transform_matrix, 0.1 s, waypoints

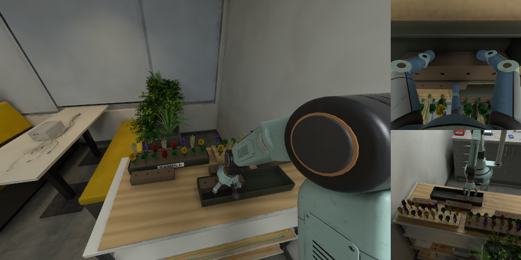R 437 -26 67, 26 -1 -96, 50 86 13, 93, tips 0 -53 146, 46 26 147, -50 29 146. Base. Camera 61 193 660, 83 -16 -54, -19 -98 0
matrix: -0.827 0.498 0.262 0.437 0.514 0.858 -0.007 -0.026 -0.228 0.129 -0.965 0.067; gripper: 0.093; thumb: 0.000 -0.053 0.146; index: 0.046 0.026 0.147; middle: -0.050 0.029 0.146
base: 0.000 0.000 0.000

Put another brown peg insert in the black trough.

matrix: -0.829 0.499 0.253 0.437 0.514 0.858 -0.007 -0.026 -0.220 0.125 -0.967 0.067; gripper: 0.090; thumb: 0.000 -0.054 0.146; middle: -0.046 0.026 0.146
base: 0.000 0.001 0.000
